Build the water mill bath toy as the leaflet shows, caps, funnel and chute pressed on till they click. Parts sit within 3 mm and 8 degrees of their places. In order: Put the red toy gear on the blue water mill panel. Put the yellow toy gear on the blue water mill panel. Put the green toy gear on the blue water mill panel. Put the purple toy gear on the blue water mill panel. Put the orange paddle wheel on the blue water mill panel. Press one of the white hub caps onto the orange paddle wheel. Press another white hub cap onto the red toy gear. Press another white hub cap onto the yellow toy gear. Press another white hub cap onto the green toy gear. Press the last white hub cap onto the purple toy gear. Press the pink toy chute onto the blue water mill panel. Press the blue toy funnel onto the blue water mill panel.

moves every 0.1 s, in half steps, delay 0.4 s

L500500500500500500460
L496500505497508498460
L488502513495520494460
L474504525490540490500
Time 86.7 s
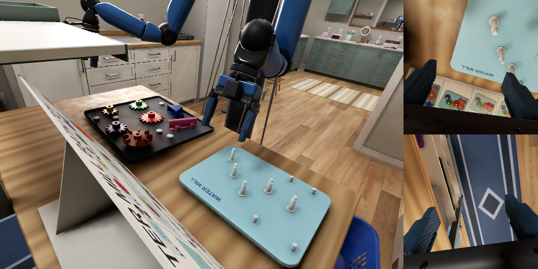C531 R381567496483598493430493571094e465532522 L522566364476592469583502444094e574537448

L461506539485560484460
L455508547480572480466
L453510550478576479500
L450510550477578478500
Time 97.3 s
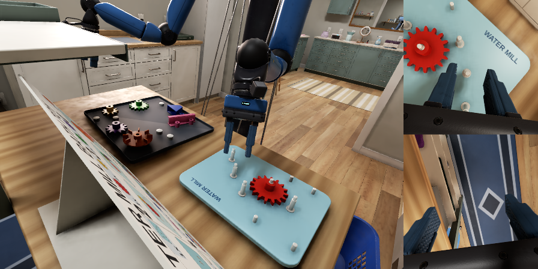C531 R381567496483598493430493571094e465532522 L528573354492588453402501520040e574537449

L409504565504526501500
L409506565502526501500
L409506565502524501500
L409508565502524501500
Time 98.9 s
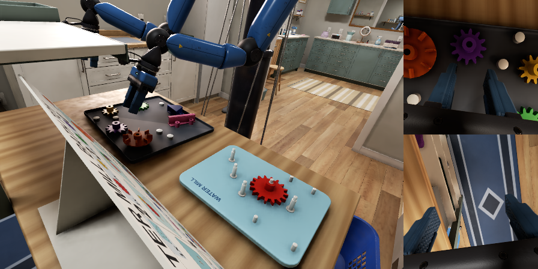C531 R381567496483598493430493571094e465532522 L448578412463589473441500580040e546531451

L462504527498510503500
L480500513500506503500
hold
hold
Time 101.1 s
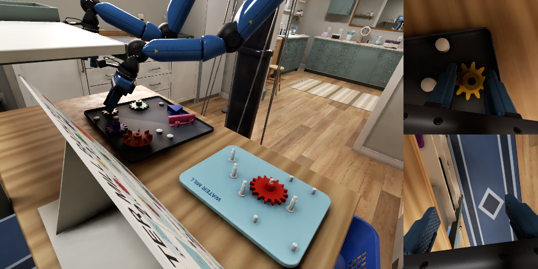C531 R381567496483598493430493571094e465532522 L424588429453586479460500592040e529521454

L500500500
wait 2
L500482500
L502464497
L514456488501496498500
L529456474501492498500
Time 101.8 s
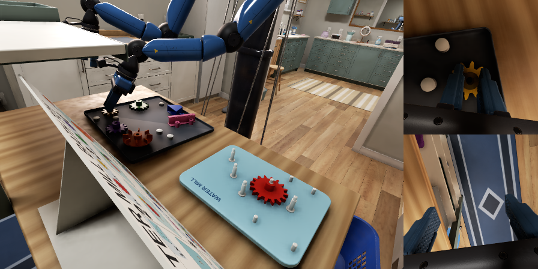C531 R381567496483598493430493571094e465532522 L424588429453586479460500592022e529521454

L553466455502484497500
L574480438504478495500
L584488428504476495500
L586488425501474496500
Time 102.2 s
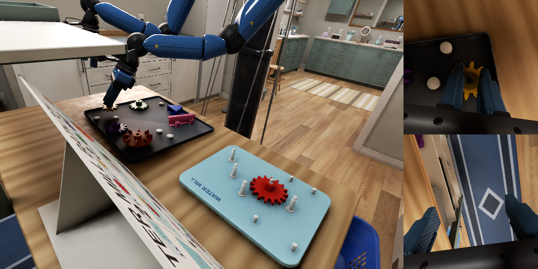C531 R381567496483598493430493571094e465532522 L425582428453586479459500591022e531523454

L586488425501472496500
L587488427501474496500
L587490427501474496500
L587490427501472496500
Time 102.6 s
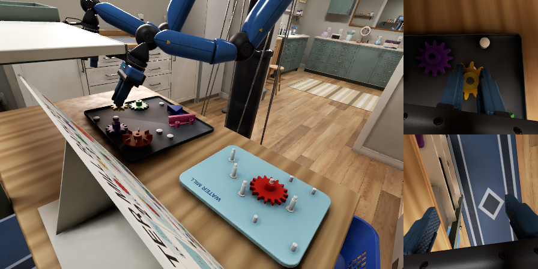C531 R381567496483598493430493571094e465532522 L440576416459588475447499585022e541528451

L586490425500472497500
L586490425498474499500
L587490427498474499500
L587490427500474497500
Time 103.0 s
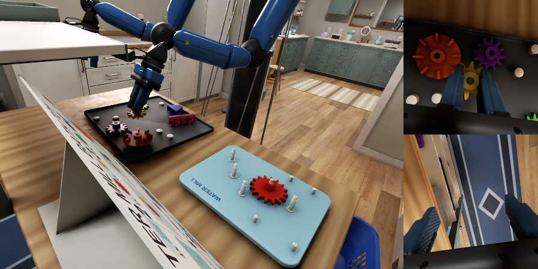C531 R381567496483598493430493571094e465532522 L459573400467589468431500572022e551532449

L585492426498474499500
L585494426498474499500
L587494427497474500500
L587496427496474499500
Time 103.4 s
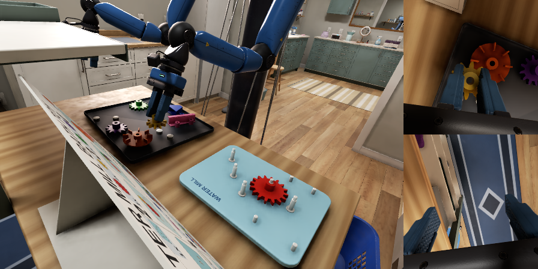C531 R381567496483598493430493571094e465532522 L478571383475589462418500557022e559535448

L587500427496474499500
L585502426494474501500
L584504428494474501500
L585506429494474501500
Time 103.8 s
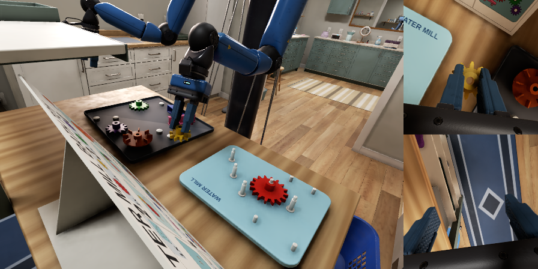C531 R381567496483598493430493571094e465532522 L497570367483589458408501540022e564535445

L584510431496474502500
L578510436496476502500
L559508451494482501500
L536504469496490499500
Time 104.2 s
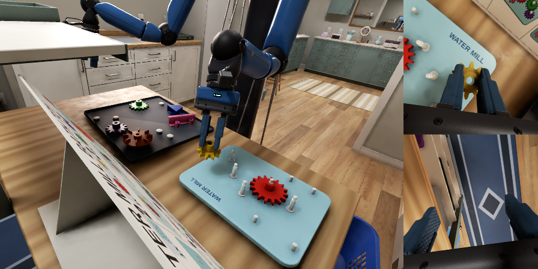C531 R381567496483598493430493571094e465532522 L516570351491587452402501521022e567535442

L518502486498496499500
L505500496500498500500
hold
hold
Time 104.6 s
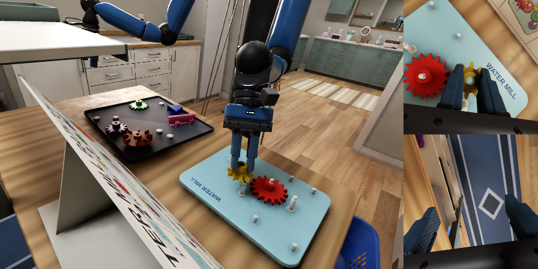C531 R381567496483598493430493571094e465532522 L532572337498586449400500504022e570534438

L499508502
L498516503
L498522503
L499524502
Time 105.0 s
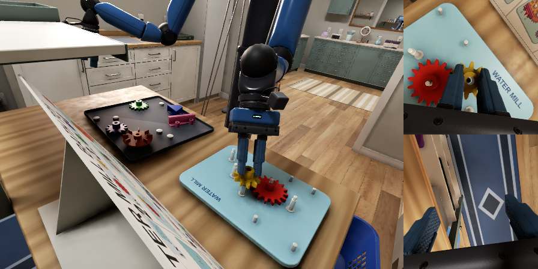C531 R381567496483598493430493571094e465532522 L534573335500585448400500501022e570534437

L500526500
L499530502
L500530500
L499526502
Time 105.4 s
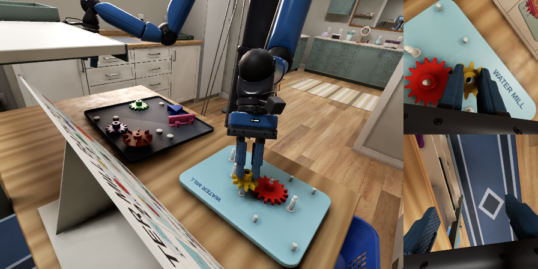C531 R381567496483598493430493571094e465532522 L534577336500586448400500501022e570534437

L499514502
hold
hold
hold
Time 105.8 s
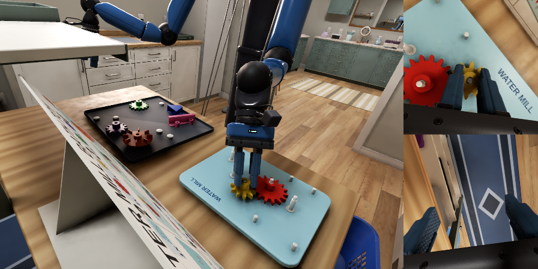C531 R381567496483598493430493571094e465532521 L534582336500586448400501501022e570534437

L499502502502500501512
hold
hold
hold
hold
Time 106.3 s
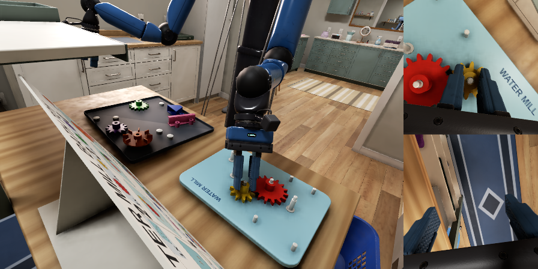C531 R381567496483598493430493571094e465532522 L534584336500585448400500501022e570535438

hold
L501496498
L501482498
L499466502500502500505
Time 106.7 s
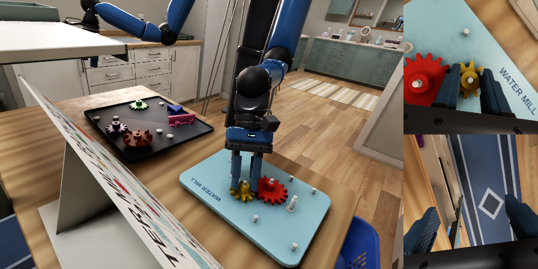C531 R381567496483598493430493571094e465532522 L534584336499586448400500501034e570535438

L487460518501506498500
L474462535502510497500
L454472558505516496500
L440484577507522498500
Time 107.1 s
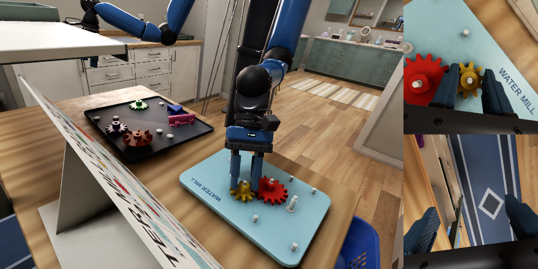C531 R381567496483598493430493571094e465532522 L534583336499586448400500501034e570535437

L434490585507526498500
L433494587507526498500
L431496586507526498500
L431500586507528498500
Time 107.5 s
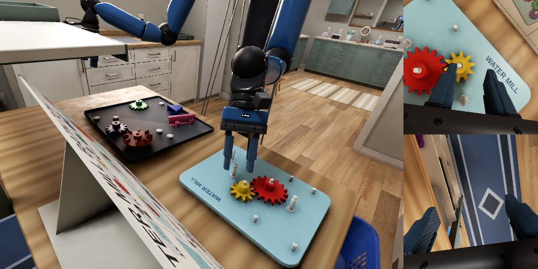C531 R381567496483598493430493571094e465532522 L528575343497587450400501509039e570535441

L430502587504528498500
L430504587504526498500
L431504586506526499500
L433506587504528501500
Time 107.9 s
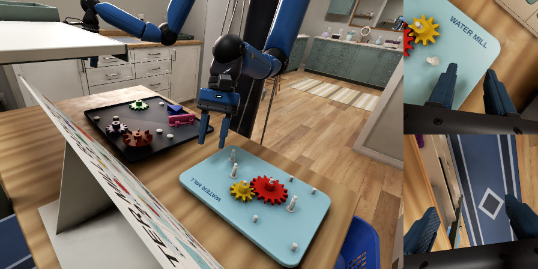C531 R381567496483598493430493571094e465532522 L513573362489589456404503528039e570537448

L433508587503528502500
L430508587503528502500
L430510587504528501500
L430510587502528501500
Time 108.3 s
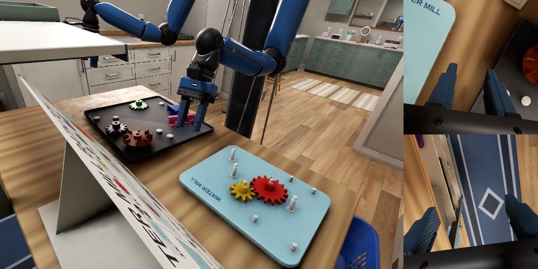C531 R381567496483598493430493571094e465532521 L498574381482590461412503547039e570537452

L431510586500526503500
L431510586502526504500
L433510587502528504500
L433512587500528503500
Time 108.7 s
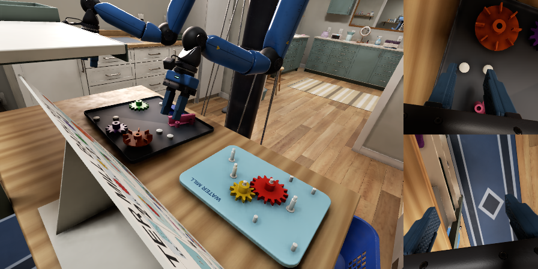C531 R381567496483598493430493571094e465532521 L481576403474591468426502567039e567537456

L430512587499526504500
L431510586499526504500
L433510583499526504500
L440510577499524504500
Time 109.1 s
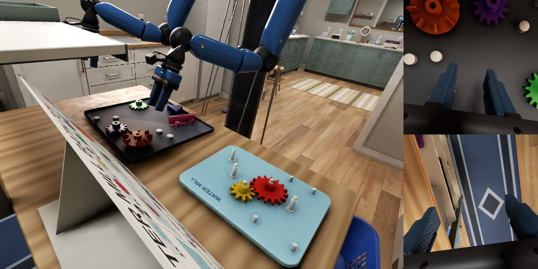C531 R381567496483598493430493571094e465532522 L468578420467591474439500579039e563537457

L454508558499520504500
L470504537499512504500
L486502519500506503500
hold
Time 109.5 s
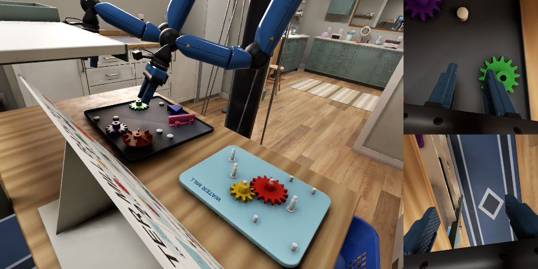C531 R381567496483598493430493571094e465532521 L453581439460589480456500590039e556535459

hold
hold
L500510497
L500522497
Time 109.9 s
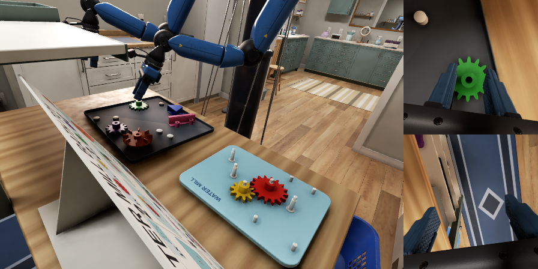C531 R381567496483598493430493571094e465532522 L446582448456588484465500594039e551533461

L501526498
L501524498
L501516498
hold
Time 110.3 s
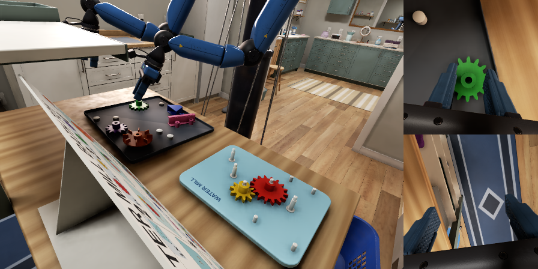C531 R381567496483598493430493571094e465532522 L446583448456588484465500594039e551533461

hold
L500500500500500500460
hold
hold
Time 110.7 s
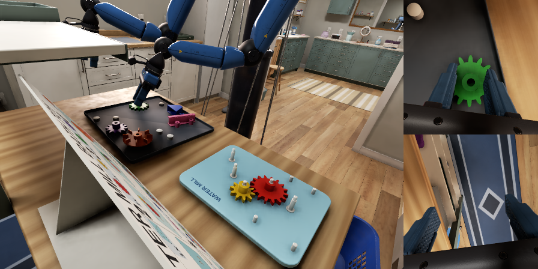C531 R381567496483598493430493571094e465532522 L446588448456588484465500594039e551533461

hold
hold
hold
hold
hold
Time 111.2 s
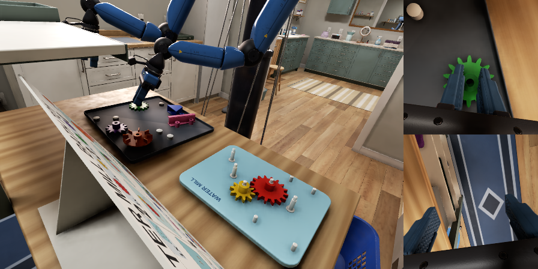C531 R381567496483598493430493571094e465532522 L445588448456588484465500594022e551533461

L502482501
L504464498
L511454488500494500500
L523454472501488498500
L544466448502482497500
L563480429504476495500
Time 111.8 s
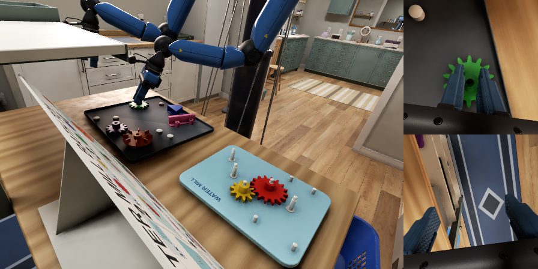C531 R381567496483598493430493571094e465532522 L446585448456588484465500594021e551533461

L571486418504472495500
L573486415502470494500
L573488415501468496500
L572488417501468496500
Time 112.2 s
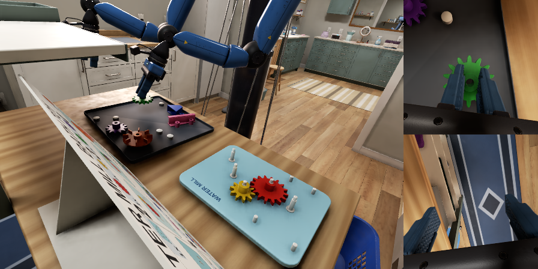C531 R381567496483598493430493571094e465532522 L453577439459589481456499590021e555535460

L574488418501470496500
L575488416500470497500
L573490415500468497500
L573490415498468499500
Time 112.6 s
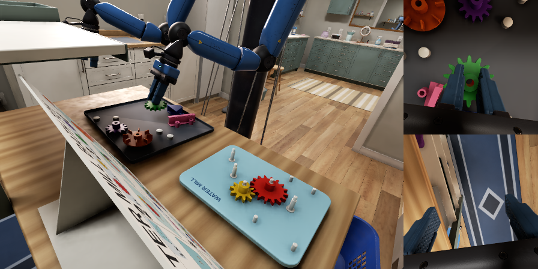C531 R381567496483598493430493571094e465532522 L469574421467591474436499577021e563537457

L573492415497468498500
L575492416497470498500
L573492415496470499500
L573494415496468499500
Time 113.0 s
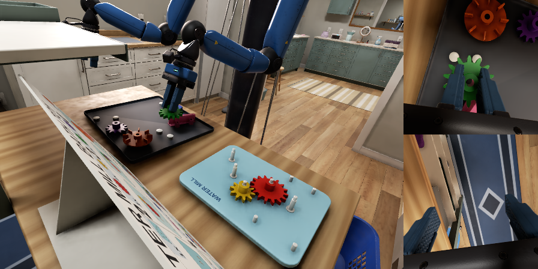C531 R381567496483598493430493571094e465532522 L485572402475592468420499560021e568538456

L573498415496468499500
L573500415494470501500
L572502417494470501500
L574506418494470501500
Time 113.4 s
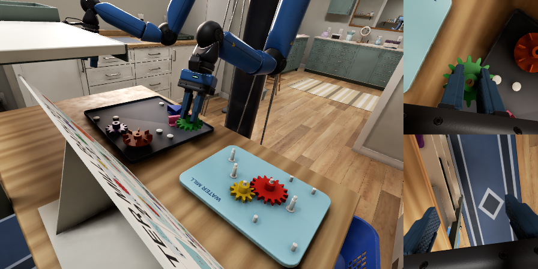C531 R381567496483598493430493571094e465532522 L504570382485591461407501537021e572538453

L573508419494470501500
L566508425493472502500
L547508443496480502500
L532506464497488500500
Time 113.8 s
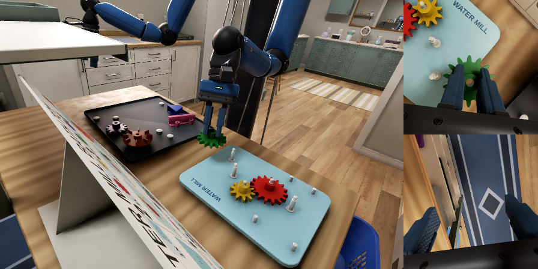C531 R381567496483598493430493571094e465532522 L518571365493590457402501518021e572537451

L516500482497494500500
hold
hold
L499500502
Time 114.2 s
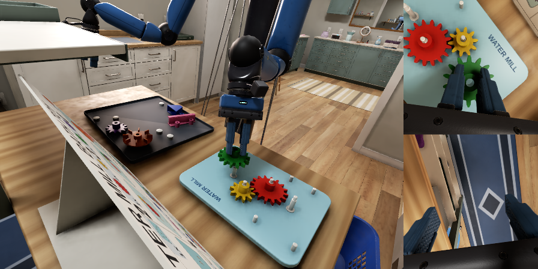C531 R381567496483598493430493571094e465532522 L530573351500589454400500500021e572537446

hold
hold
L498510499
L498518499
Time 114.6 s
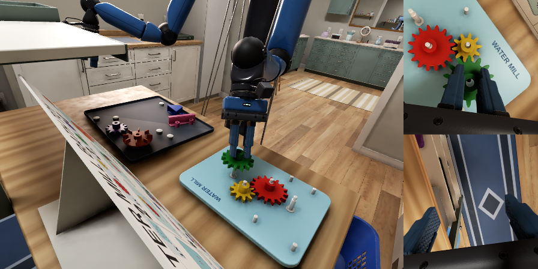C531 R381567496483598493430493571094e465532522 L532573350500588453400500499021e572537445

L498520499
L499522502
L499526502
L500530500
L500532500
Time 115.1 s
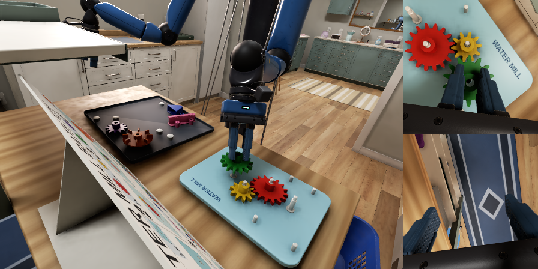C531 R381567496483598493430493571094e465532522 L531575350500588453400500499021e572537445

L500526500
L500514500
L500504500
hold
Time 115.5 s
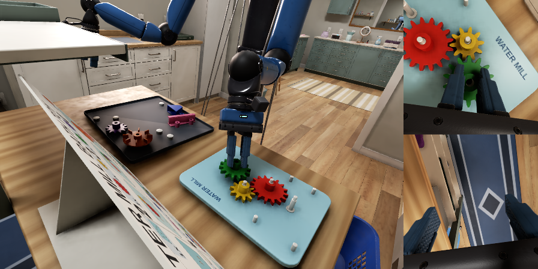C531 R381567496483598493430493571094e465532522 L531581350500588453400500499021e572537445

hold
L500504500503500500514
hold
L500504500500500500500
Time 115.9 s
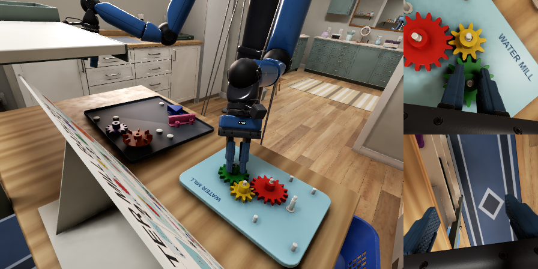C531 R381567496483598493430493571094e465532522 L531584350500588452400500499021e572537446

hold
hold
hold
L500496500
